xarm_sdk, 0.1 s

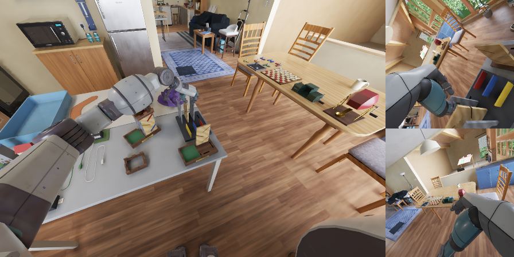R 338 -593 608, 73 31 -61, 36 -93 -5, 119, tips 21 -14 152, 30 130 154, 6 130 155. L 809 -34 233, 43 -4 -90, 0 100 -4, 17, tips 21 -40 153, 30 -77 155, 6 -77 154. Base. Head -4 48. Camera 127 -6 731, 66 -5 -75, -8 -100 0
right.set_servo_cartesian([337.8, -593.3, 607.7, -175.5, -52.0, 17.7])
right.set_gripper_position(850)
right.move_thumb(21.3, -13.6, 151.9)
right.move_index(30.0, 129.6, 153.6)
right.move_middle(5.7, 130.3, 154.5)
left.set_servo_cartesian([808.6, -33.8, 233.3, -177.2, 25.2, -179.0])
left.set_gripper_position(118)
left.move_thumb(21.5, -39.7, 153.3)
left.move_index(30.4, -76.7, 154.9)
left.move_middle(6.1, -76.5, 154.4)
base.move(0.0, 0.0, 0.0)
head.move(-4.3, 48.3)

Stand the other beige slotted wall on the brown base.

right.set_servo_cartesian([337.7, -593.5, 607.8, -175.5, -52.1, 17.7])
left.set_servo_cartesian([839.7, -21.9, 228.3, -177.1, 25.6, -170.5])
left.set_gripper_position(117)
left.move_thumb(20.8, -39.3, 153.3)
left.move_index(30.3, -77.2, 154.9)
left.move_middle(6.2, -77.1, 154.4)
base.move(0.0, 0.1, 0.0)
